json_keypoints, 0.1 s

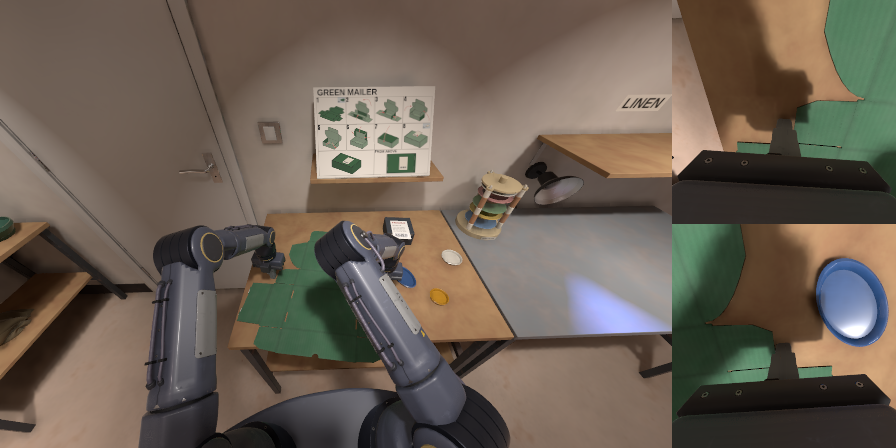R 502 -252 12, -1 -3 -100, -24 -97 3, 0. L 605 169 12, 0 2 -100, -24 -97 -2, 0. Base. Camera 55 -11 767, 73 -10 -68, -13 -99 0
{"right": {"points": [502.2, -248.6, 132.2, 504.0, -242.0, 12.0, 499.2, -261.4, 12.5]}, "left": {"points": [604.4, 165.9, 132.2, 602.6, 158.8, 12.0, 607.4, 178.3, 12.4]}, "base": [0.0, 0.0, 0.000]}

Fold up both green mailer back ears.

{"right": {"points": [504.1, -240.6, 131.5, 506.0, -234.0, 11.2, 501.2, -253.4, 11.8]}, "left": {"points": [602.5, 156.9, 131.3, 600.3, 150.3, 11.0, 605.2, 169.6, 11.5]}, "base": [0.1, 0.0, 0.000]}
